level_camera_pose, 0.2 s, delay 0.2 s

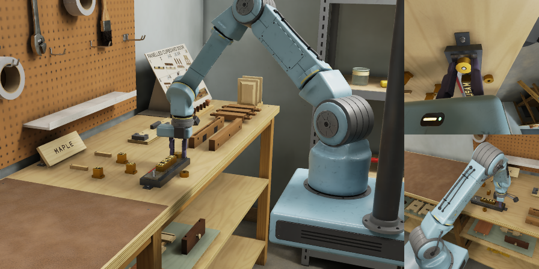R -55 512 1543, 0 100 -2, 98 0 -20, 26. Base. Camera 551, 0 28 96, 100 -1 0
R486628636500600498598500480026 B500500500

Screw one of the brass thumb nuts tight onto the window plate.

R484628634500600498542498409014
